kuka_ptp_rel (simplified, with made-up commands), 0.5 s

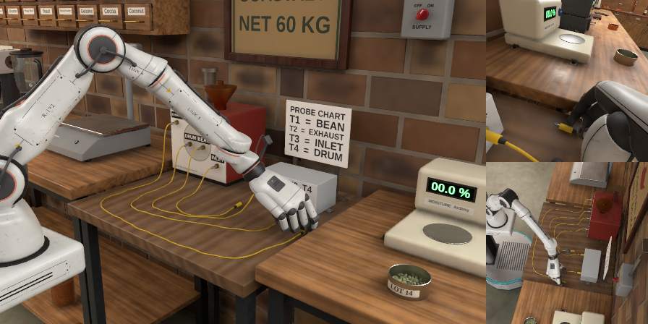R joints 31 35 99 -76 30 127, 644 -429 16, 41 -3 -91, -14 -99 -3, 40, tips 21 24 170, 21 109 171, 9 62 105, -14 57 94, -30 55 85. Torso joints 514. Camera -430 -994 580, 78 55 -30, 57 -82 0

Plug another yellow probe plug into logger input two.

PTP_REL {A1 -1.78, A2 -0.67, A3 1.42, A4 -1.33, A5 1.07, A6 2.29}
GRIP(39.9)
